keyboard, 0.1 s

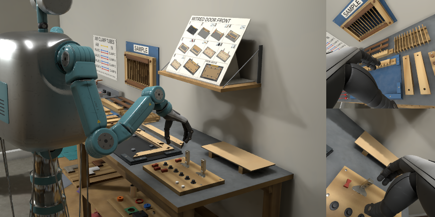R 54 540 1570, 0 100 0, 93 0 37, 55, tips 15 12 124, 21 82 125, 4 82 126. L -454 364 2135, 0 100 -1, -48 -1 -88, 96, tips 15 12 123, 21 -106 124, 4 -106 125. Base. Camera 656, 0 25 97, 100 0 0

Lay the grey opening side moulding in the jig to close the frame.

B -8 -7 -3.7
